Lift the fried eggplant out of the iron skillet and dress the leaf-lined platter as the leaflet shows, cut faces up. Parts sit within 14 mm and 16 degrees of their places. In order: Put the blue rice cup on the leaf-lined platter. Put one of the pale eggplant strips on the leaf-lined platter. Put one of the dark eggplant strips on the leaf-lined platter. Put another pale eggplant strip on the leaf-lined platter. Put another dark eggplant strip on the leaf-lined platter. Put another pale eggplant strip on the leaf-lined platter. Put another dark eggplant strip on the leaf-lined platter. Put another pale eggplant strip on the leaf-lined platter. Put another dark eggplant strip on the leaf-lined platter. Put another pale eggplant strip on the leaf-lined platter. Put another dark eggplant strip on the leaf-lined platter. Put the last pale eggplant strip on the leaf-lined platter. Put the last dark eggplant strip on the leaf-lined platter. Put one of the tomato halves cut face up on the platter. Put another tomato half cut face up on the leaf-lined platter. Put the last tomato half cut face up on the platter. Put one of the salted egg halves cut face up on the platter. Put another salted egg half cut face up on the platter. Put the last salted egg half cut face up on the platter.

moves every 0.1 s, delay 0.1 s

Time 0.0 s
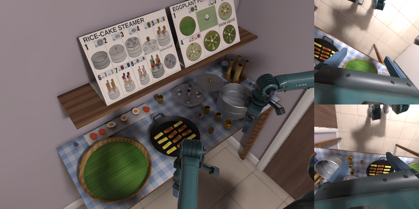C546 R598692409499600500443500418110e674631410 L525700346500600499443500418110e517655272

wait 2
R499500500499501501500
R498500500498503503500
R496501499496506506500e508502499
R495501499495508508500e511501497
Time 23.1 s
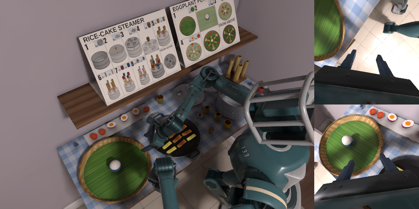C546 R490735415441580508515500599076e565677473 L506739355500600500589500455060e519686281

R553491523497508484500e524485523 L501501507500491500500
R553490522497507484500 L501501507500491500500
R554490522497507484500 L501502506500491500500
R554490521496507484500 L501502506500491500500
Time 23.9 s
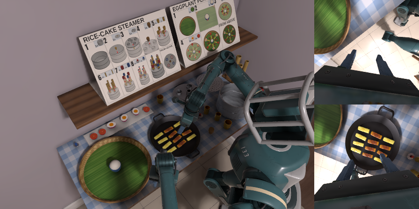C546 R536726433483598506534500594076e590672493 L507740360500600500598500479060e516686286

R543491515495506487500e529502516 L500501502500494500500
R531494512496504490500 L500500501500496500500
R516497506 L500500500500498500500
R506499502 L500500500
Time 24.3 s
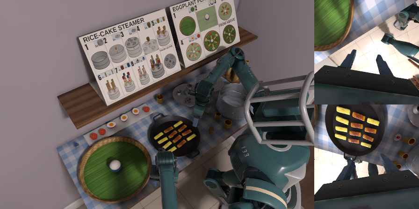C546 R553723439499600500541500591076e599673498 L507740361500600500599500487060e516685286

R501500500500501499500
hold
hold
hold
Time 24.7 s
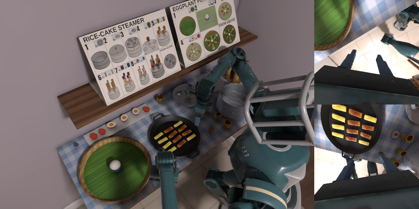C546 R553723439500600500542500591076e599673498 L507740361500600500599500487060e516685286

B500501494
B500501484
B501502473
B502503463
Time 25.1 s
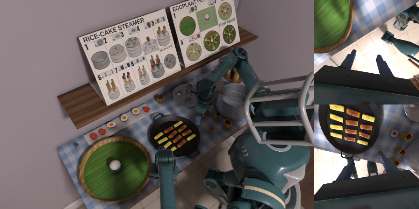C546 R557723442500600500547500588076e604673498 L506740367500600500598500481060e512685290

B502504452
B502504443
B503505437
B503505431
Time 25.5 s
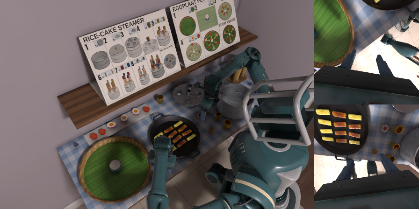C546 R566723449500600500559500580076e624673497 L505740382500600500594500467060e499685307

B503505425
B503506421
B504506421
B504506421
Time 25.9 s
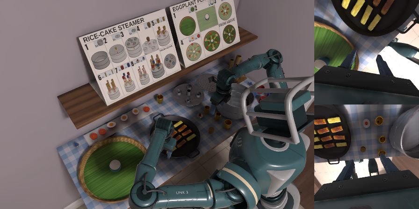C546 R585723458500600500578500562076e650673491 L509740409500600500582500443060e484685335

B503505424
B503505427
B503505431
B503505438
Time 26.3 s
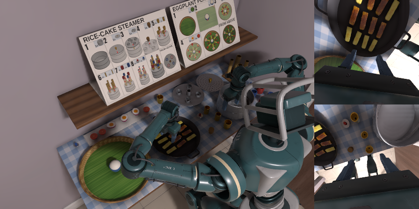C546 R600723461500600500589500546076e673673479 L516740427500600500570500429060e477685363

B502504446
B502503455
B501503466
B501502476
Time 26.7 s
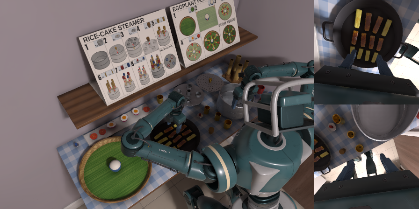C546 R612723461500600500595500532076e686673469 L524740440500600500559500419060e476685381

B501501488
hold
hold
hold
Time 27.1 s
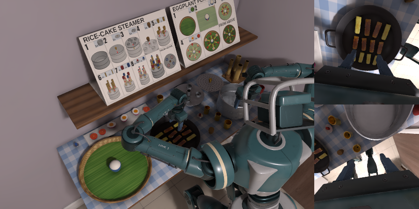C546 R613723461500600500595500531076e688673467 L524740441500600500558500418060e476685384

hold
hold
L502506506500500500468
L504513513500499500500
L507521521
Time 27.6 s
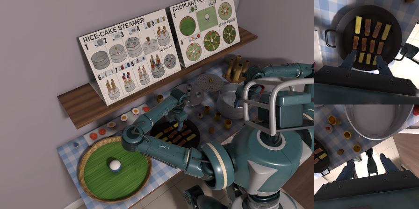C546 R613723461500600500595500531076e688673467 L525743444500600500558500419045e477686387

L508527528500498500500
L509530531
L509530531500498500500
L508524525
